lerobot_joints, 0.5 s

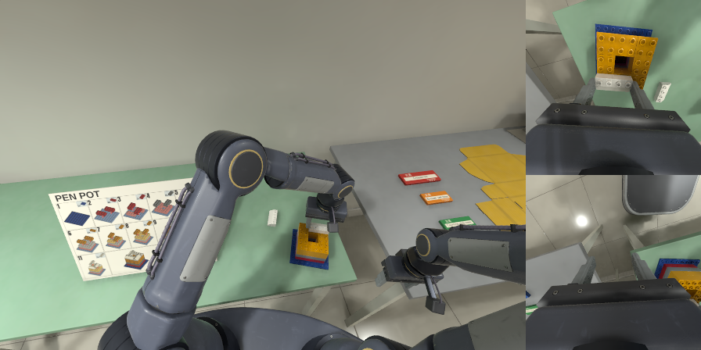R joints 7 10 -19 135 -30 30 -3, 277 -323 114, 0 0 -100, -5 100 0, 66. L joints -37 63 8 78 -27 56 55, 435 -137 107, 0 0 -100, 7 100 0, 62. Torso joints 507. Base. Camera 49 7 760, 67 7 -74, 10 -99 0
{"right_j1.pos": 6.9, "right_j2.pos": 10.5, "right_j3.pos": -19.5, "right_j4.pos": 134.7, "right_j5.pos": -30.1, "right_j6.pos": 29.7, "right_j7.pos": -3.0, "right_grip.pos": 60, "left_j1.pos": -36.6, "left_j2.pos": 62.9, "left_j3.pos": 7.6, "left_j4.pos": 78.1, "left_j5.pos": -26.7, "left_j6.pos": 55.8, "left_j7.pos": 54.9, "left_grip.pos": 57, "t1.pos": 507.4, "forward.pos": 0.0, "left.pos": 0.0, "turn_left.pos": 0.0}

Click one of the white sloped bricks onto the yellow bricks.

{"right_j1.pos": 6.8, "right_j2.pos": 10.1, "right_j3.pos": -19.4, "right_j4.pos": 134.6, "right_j5.pos": -29.9, "right_j6.pos": 30.2, "right_j7.pos": -3.1, "right_grip.pos": 60, "left_j1.pos": -36.6, "left_j2.pos": 63.3, "left_j3.pos": 7.4, "left_j4.pos": 78.1, "left_j5.pos": -26.5, "left_j6.pos": 55.6, "left_j7.pos": 54.9, "left_grip.pos": 48, "t1.pos": 505.7, "forward.pos": -0.1, "left.pos": -0.1, "turn_left.pos": 0.0}
